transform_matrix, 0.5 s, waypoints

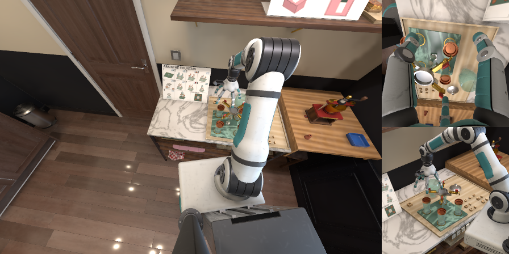R 608 -154 1122, -4 -3 -100, 44 -90 0, 158, tips 0 -89 147, 86 -28 146, 52 72 147, -52 72 147, -87 -28 146. Base. Camera 10 178 1792, 50 -6 -86, -13 -99 0
matrix: 0.898 0.438 -0.041 0.608 0.438 -0.899 -0.026 -0.154 -0.048 0.005 -0.999 1.122; gripper: 0.158; thumb: 0.000 -0.089 0.147; index: 0.086 -0.028 0.146; middle: 0.052 0.072 0.147; ring: -0.052 0.072 0.147; little: -0.087 -0.028 0.146
base: 0.000 0.000 0.000

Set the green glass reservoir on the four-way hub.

matrix: 0.896 0.442 -0.037 0.618 0.442 -0.897 -0.023 -0.175 -0.043 0.004 -0.999 1.122; gripper: 0.144; thumb: 0.000 -0.077 0.147; index: 0.076 -0.025 0.147; middle: 0.047 0.065 0.147; ring: -0.047 0.064 0.147; little: -0.076 -0.025 0.147
